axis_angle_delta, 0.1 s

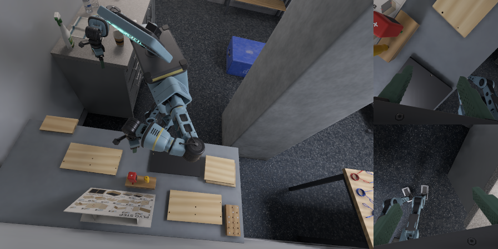R 351 -287 1089, 8 1 -100, 18 -98 0, 110. L 290 396 1080, 9 1 -100, 1 -100 -1, 70. Base. Camera 287 811 2058, -30 -40 -87, -92 37 15

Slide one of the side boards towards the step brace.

right position: -0.1 0.0 0.0
left position: 0.0 -0.1 0.0
base: 0.0 0.0 5.7
